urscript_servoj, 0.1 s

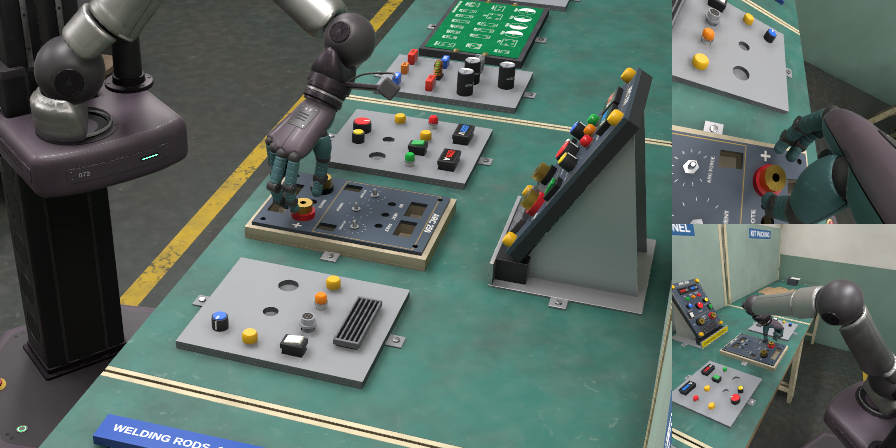R joints -66 44 -52 84 -4 72 99, 525 166 62, 0 -1 -100, 23 -97 1, 41, tips 15 19 125, 24 75 125, 6 75 125, -10 40 66, -21 40 59. Torso joints 520. Base. Camera 1744 -600 870, -71 48 -51, 56 83 0
servoj([-1.1535, 0.7600, -0.9162, 1.4646, -0.0686, 1.2499, 1.7317])
rq_move(147)
set_thumb([0.015, 0.019, 0.125])
set_index([0.024, 0.075, 0.125])
set_middle([0.006, 0.075, 0.125])
set_ring([-0.010, 0.040, 0.066])
set_little([-0.021, 0.040, 0.059])
set_torso([0.520])
set_base([0.000, 0.000, 0.0000])

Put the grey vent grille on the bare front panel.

servoj([-1.0985, 0.7016, -0.8807, 1.4860, -0.1406, 1.0726, 1.5073])
rq_move(140)
set_thumb([0.015, 0.018, 0.125])
set_index([0.024, 0.076, 0.125])
set_middle([0.006, 0.076, 0.125])
set_little([-0.022, 0.039, 0.060])
